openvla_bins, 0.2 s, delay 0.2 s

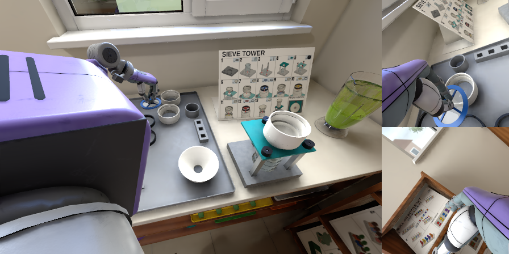R 330 432 145, 61 -57 55, 79 44 -42, 96, tips 15 -12 123, 21 106 124, 4 106 125, -13 107 122. L -163 -112 619, 0 68 73, -81 43 -41, 0, tips 17 -37 124, 20 -49 124, 4 -56 126, -13 -48 122. Base. Head 50 46. Camera 497, 0 -69 -72

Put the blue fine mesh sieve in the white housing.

128 128 128 128 128 128 255 128 128 128 128 128 128 128 128 128 128 128 128 159 132 107 128 143 143 0 128 128 128 128 128 128 128 128 128 128 128 128 128 128 128 128 128
